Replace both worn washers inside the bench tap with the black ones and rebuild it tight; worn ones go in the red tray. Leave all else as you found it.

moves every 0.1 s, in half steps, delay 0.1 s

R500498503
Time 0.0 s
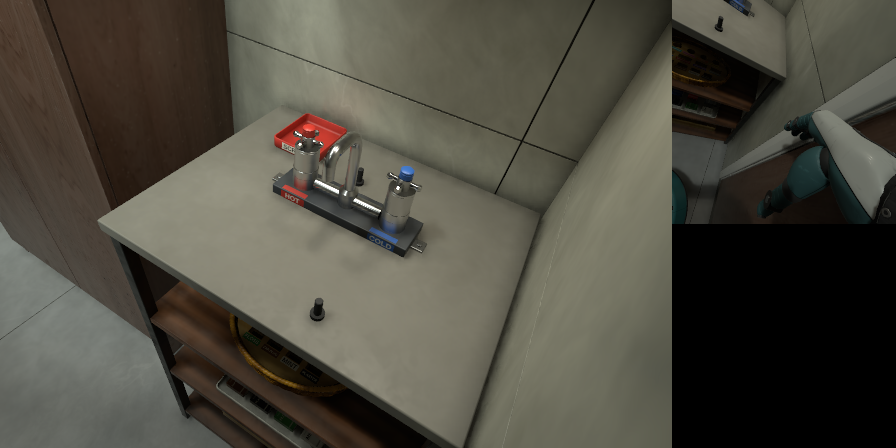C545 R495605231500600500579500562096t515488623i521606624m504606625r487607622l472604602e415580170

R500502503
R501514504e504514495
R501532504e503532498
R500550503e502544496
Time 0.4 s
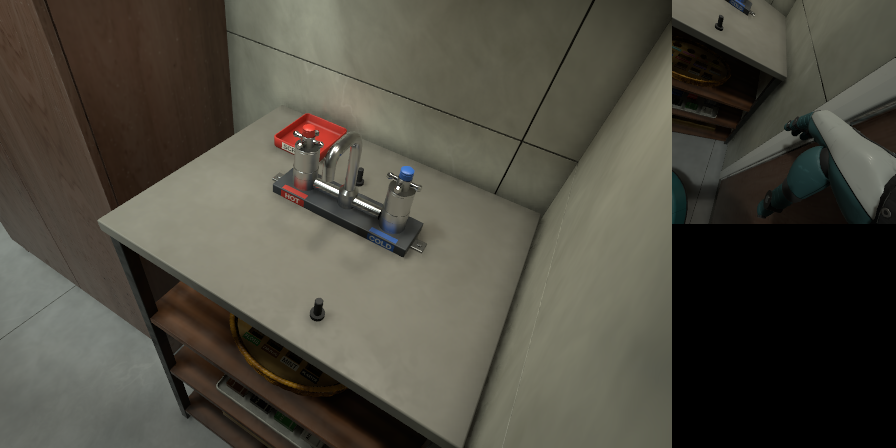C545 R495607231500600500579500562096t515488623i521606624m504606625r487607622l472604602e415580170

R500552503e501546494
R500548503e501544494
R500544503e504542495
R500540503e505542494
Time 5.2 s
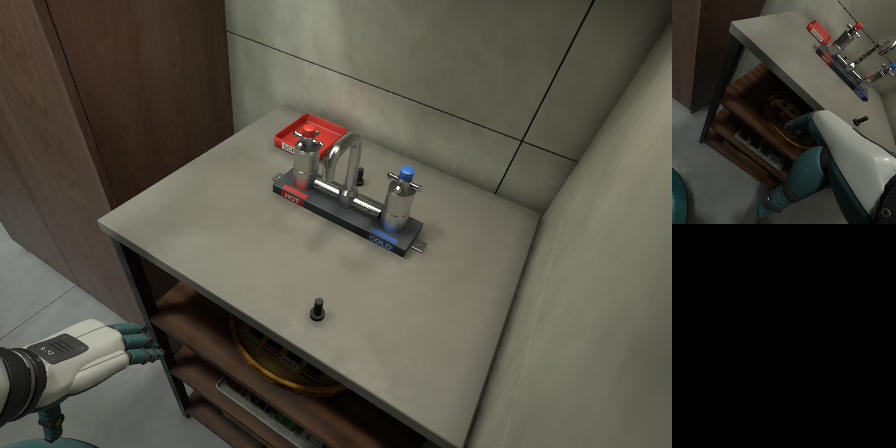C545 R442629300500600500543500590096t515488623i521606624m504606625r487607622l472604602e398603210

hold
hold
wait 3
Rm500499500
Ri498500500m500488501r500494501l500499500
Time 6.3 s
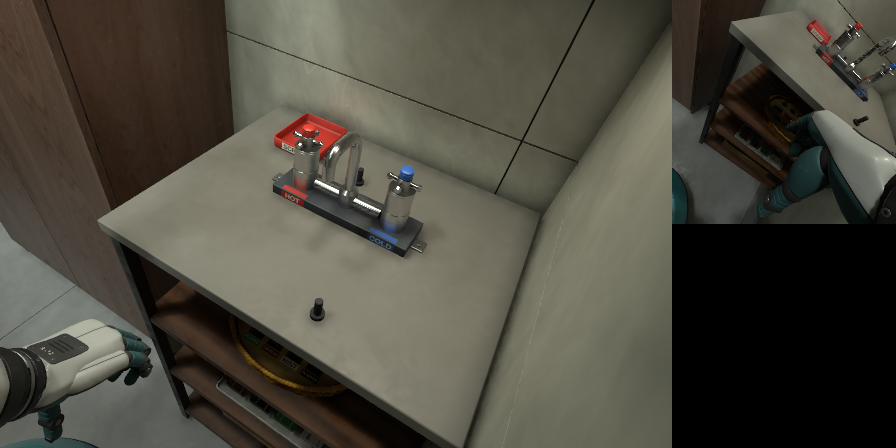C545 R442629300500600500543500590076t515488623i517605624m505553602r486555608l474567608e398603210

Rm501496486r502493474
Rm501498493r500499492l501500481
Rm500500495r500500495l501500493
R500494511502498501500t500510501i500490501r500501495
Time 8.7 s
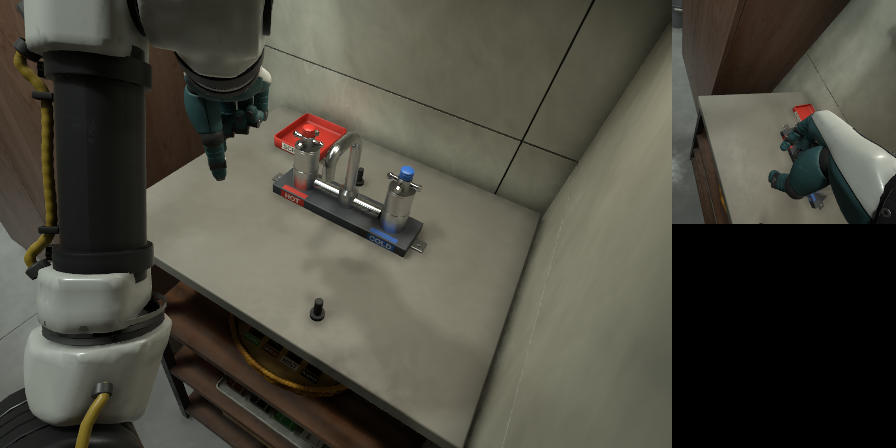C545 R474571341500600500483500599018t515523625i515570625m506544575r490540567l479539560e462580266

hold
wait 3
R496494500
hold
R496494500
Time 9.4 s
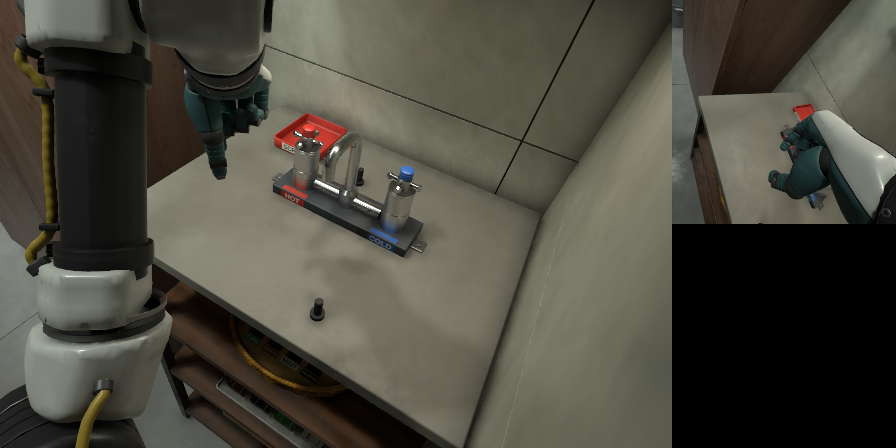C545 R474571342500600500483500599018t515523625i515570625m506544575r490540567l479539560e462580266

hold
hold
B502500500
B509500500
B519499500
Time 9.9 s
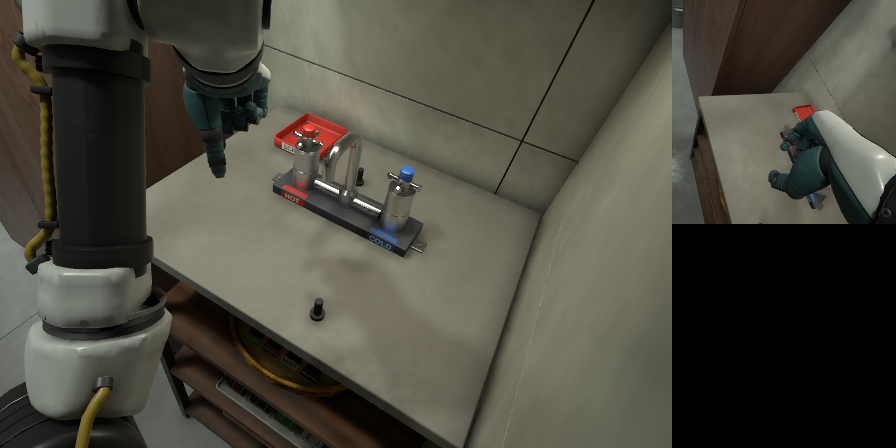C545 R474571342500600500483500599018t515523625i515570625m506544575r490540567l479539560e462580267

B530498500
R502502510 B537498500
B541498500
B541498500
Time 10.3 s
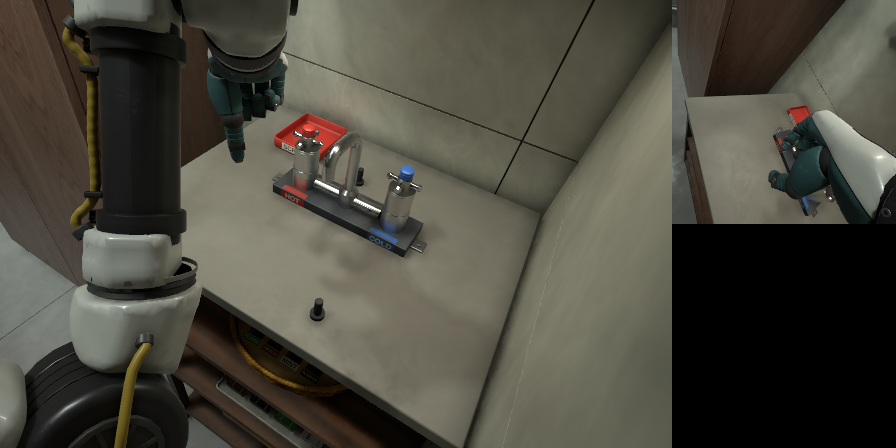C545 R479571351500600500483500599018t515523625i515570625m506544575r490540567l479539560e467580277

B537498500
B529498500
B519499501
hold
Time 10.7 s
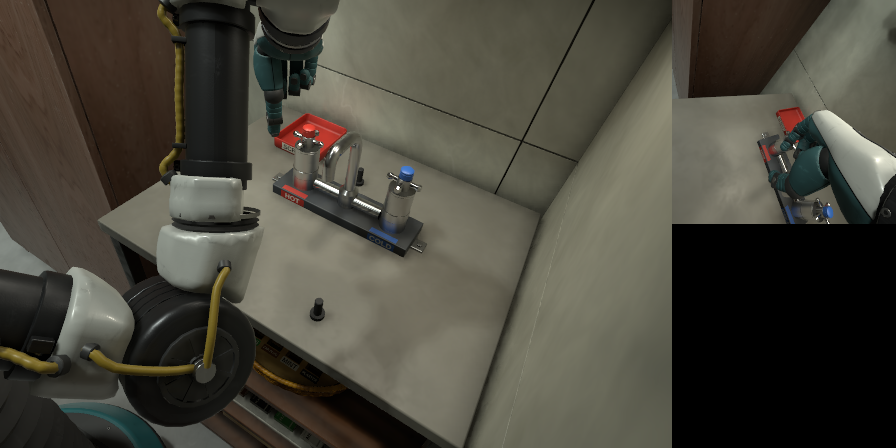C545 R487571366500600500483500599018t515523625i515570625m506544575r490540567l479539560e475580289

hold
hold
hold
hold
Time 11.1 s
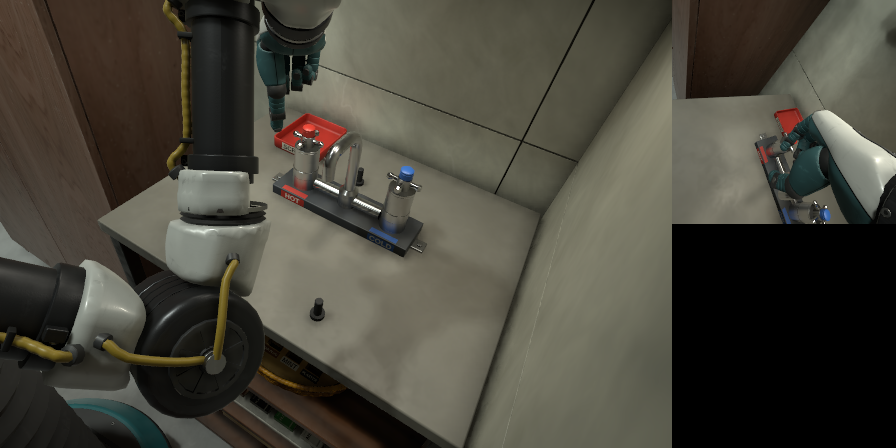C545 R486570366500600500483500599018t515523625i515570625m506544575r490540567l479539560e476579291

hold
hold
hold
hold
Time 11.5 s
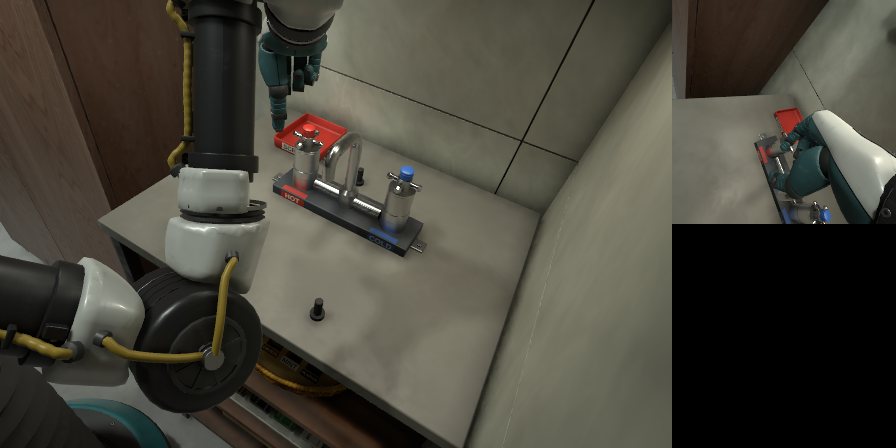C545 R487571367500600500483500599018t515523625i515570625m506544575r490540567l479539560e476580292

R502504514500498500500
R509516533500496500500
R515528553500496500500
R521534565501496498500
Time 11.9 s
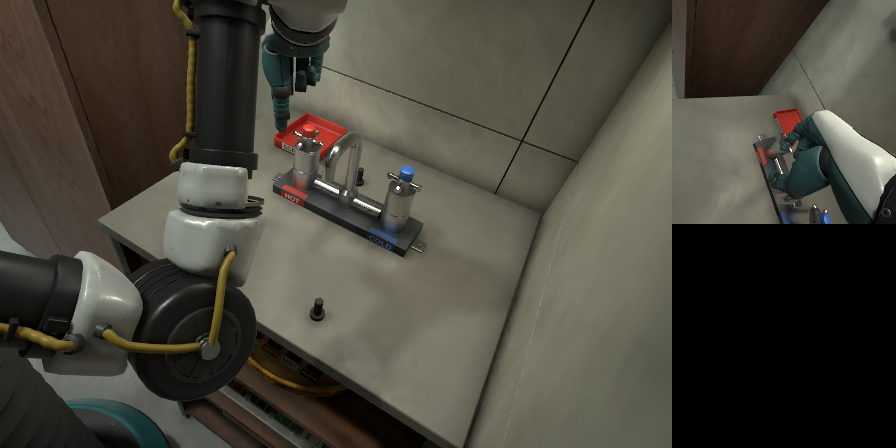C545 R488573370500600500482500598018t515523625i515570625m506544575r490540567l479539560e474581296

R522538572501496498500
R523538574501496498500
R522536572501496498500
R521534565501496498500
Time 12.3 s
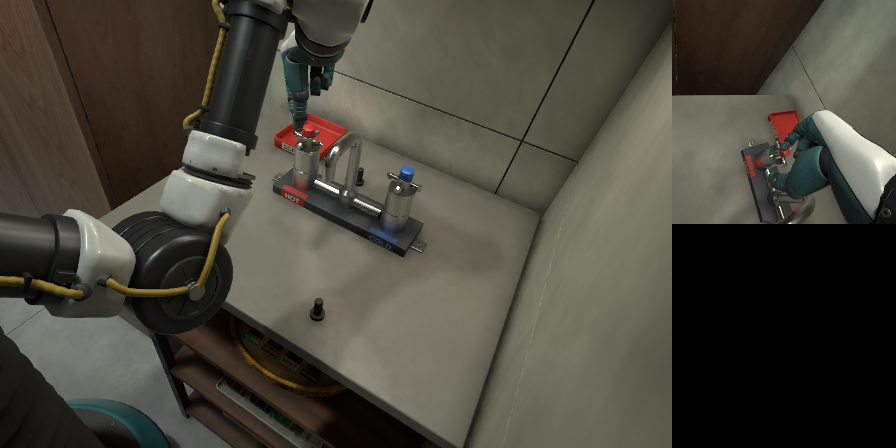C545 R493581384500600500479500598018t515523625i515570625m506544575r490540567l479539560e465582311

R516526551501496498500
R510518535501496498500
R505506518
hold
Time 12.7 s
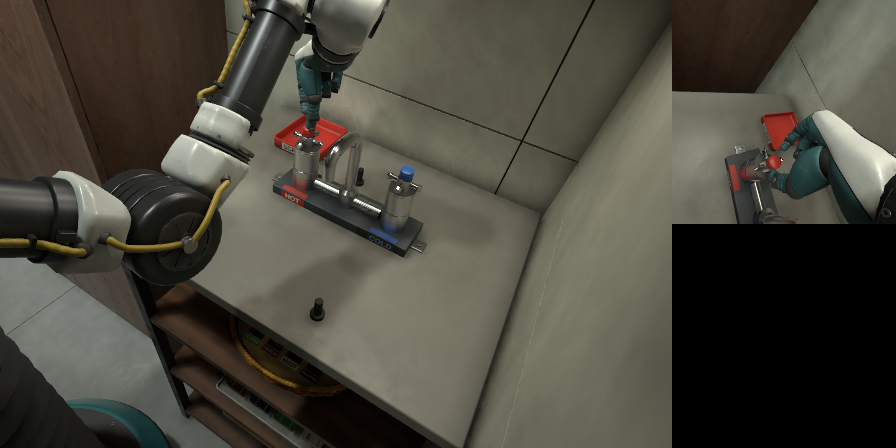C545 R497587395500600500476500597018t515523625i515570625m506544575r490540567l479539560e461578320

hold
hold
hold
R498510499
